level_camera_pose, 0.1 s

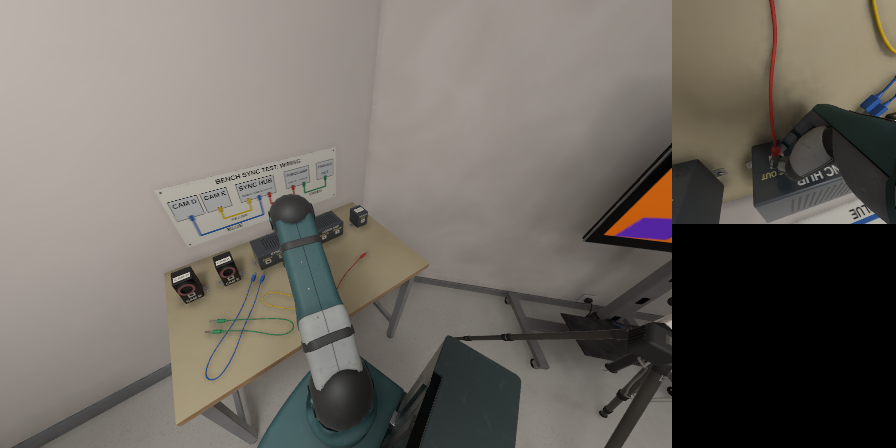R -192 775 730, 8 31 95, -50 83 -23, 1, tips 15 34 123, 16 56 125, 6 45 62. Base. Head -53 39. Camera 817, 0 63 77, 100 0 0
R452694432508531595450583477001t500500500i500500500m500500500 B500500500 E500500

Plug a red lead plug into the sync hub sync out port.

R451693434508531595449583477000t504532485i507469483m500500501
